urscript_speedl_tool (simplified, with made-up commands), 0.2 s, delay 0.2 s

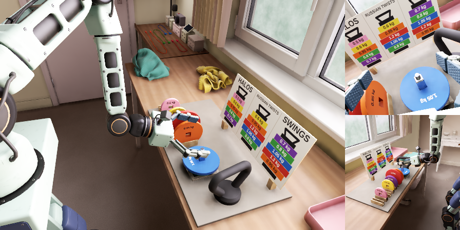R 109 529 602, 92 35 20, 16 14 -98, 138. Base. Camera 1421, 1 59 80, 100 -2 0

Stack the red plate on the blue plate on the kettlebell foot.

speedl(in_tool([-0.003, -0.053, -0.017, -0.32, -0.40, 0.51]), a=5)
rq_move(1)
set_base([0.000, 0.000, 0.00])
